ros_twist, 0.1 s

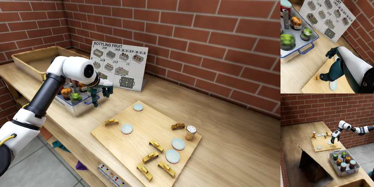R 558 -518 138, -1 0 -100, 100 -7 -1, 67, tips 15 6 125, 24 88 126, 6 89 126, -10 40 66, -22 39 59. Base. Camera 112 -816 525, 80 20 -56, 27 -96 4

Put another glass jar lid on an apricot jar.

twist: {linear: {x: -0.059, y: -0.214, z: -0.029}, angular: {x: 0.00, y: 0.00, z: -0.08}}
gripper: {position: 0.068}
thumb: {thumb_x: 0.000, thumb_y: 0.000, thumb_z: 0.000}
index: {index_x: 0.000, index_y: 0.000, index_z: 0.000}
middle: {middle_x: 0.000, middle_y: 0.000, middle_z: 0.000}
ring: {ring_x: 0.000, ring_y: 0.000, ring_z: 0.000}
little: {little_x: 0.000, little_y: 0.000, little_z: 0.000}
cmd_vel: {linear: {x: 0.000, y: 0.000}, angular: {z: 0.00}}
